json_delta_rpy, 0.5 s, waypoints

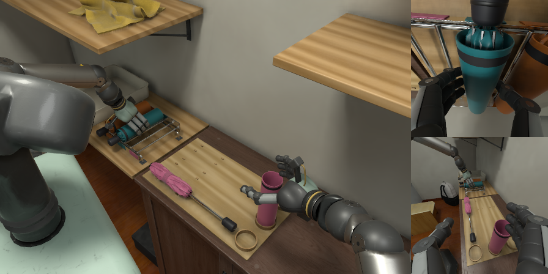R 516 30 300, 4 94 -35, 100 -1 7, 99, tips 0 -59 145, 23 58 147, 0 58 147, -23 58 147. L 456 690 71, 39 10 -91, -19 98 3, 56, tips 0 38 145, 23 -34 147, 0 -36 147, -23 -36 147. Base. Camera 94 -343 901, 42 63 -65, 82 -57 -2

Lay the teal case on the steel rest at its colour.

{"right": {"position": {"x": 26.7, "y": 64.9, "z": 5.8}, "rotation": {"roll": -7.9, "pitch": -2.6, "yaw": 2.3}, "grip": 0.87, "thumb": {"thumb_x": 0.0, "thumb_y": -5.9, "thumb_z": -0.2}, "index": {"index_x": 0.0, "index_y": 5.6, "index_z": -0.1}, "middle": {"middle_x": 0.0, "middle_y": 4.1, "middle_z": -0.1}, "ring": {"ring_x": 0.0, "ring_y": 4.1, "ring_z": -0.1}}, "left": {"position": {"x": -15.0, "y": -2.5, "z": 20.9}, "rotation": {"roll": 0.6, "pitch": -4.0, "yaw": -0.1}, "grip": 0.50, "thumb": {"thumb_x": 0.0, "thumb_y": 3.0, "thumb_z": 0.0}, "index": {"index_x": 0.0, "index_y": -4.0, "index_z": 0.0}, "middle": {"middle_x": 0.0, "middle_y": -4.0, "middle_z": 0.0}, "ring": {"ring_x": 0.0, "ring_y": -4.0, "ring_z": 0.0}}}
